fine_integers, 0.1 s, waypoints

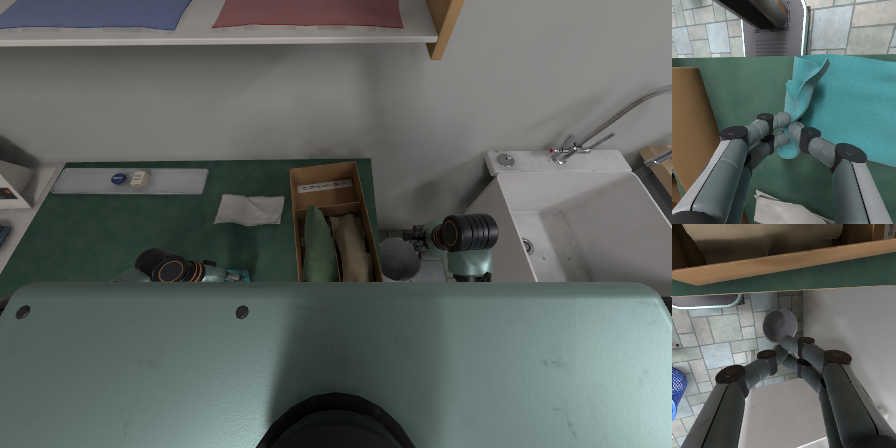R 325 -232 157, 25 5 -97, 97 0 25, 0, tips 0 -4 145, 12 5 146, -12 4 146. L 222 301 73, -1 -31 -95, 2 95 -31, 0, tips 0 13 143, 12 -1 145, -12 1 145. Base. Head 0 66. Camera 110 1 770, 41 0 -91, 0 -100 0
32489,-23187,15744,20981,21207,3211,0,0,-447,14505,1151,452,14595,-1152,387,14620,22165,30111,7290,-300,-31004,4873,0,0,1333,14331,1152,-67,14488,-1151,63,14480,0,0,0,2,11491

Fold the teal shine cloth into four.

32492,-23223,15734,20979,21242,3304,49,0,-289,14479,1152,253,14594,-1152,240,14540,22123,31859,7372,-299,-30838,5875,0,0,-688,13365,1152,1480,13589,-1152,1636,13562,-24,-61,-2,2,11457
